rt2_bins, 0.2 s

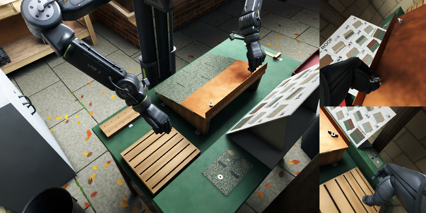R 370 -382 1001, -1 1 -100, 96 29 0, 29, tips 12 10 104, 13 68 105, 5 36 62, -8 34 56, -18 33 50. L 396 141 972, 19 0 -98, -81 57 -15, 4, tips 13 -27 104, 13 -50 105, 5 -37 54, -9 -35 49, -18 -34 44. Base. Camera 724 -628 1625, -53 38 -76, 65 76 -8

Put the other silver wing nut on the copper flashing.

0 128 128 128 128 128 128 162 128 128 128 128 128 128 128 128 128 128 128 128 128 128 128 129 128 124 128 128 128 255 128 127 128 128 129 127 128 128 128 128 128 128 128 128 128 128 128 128
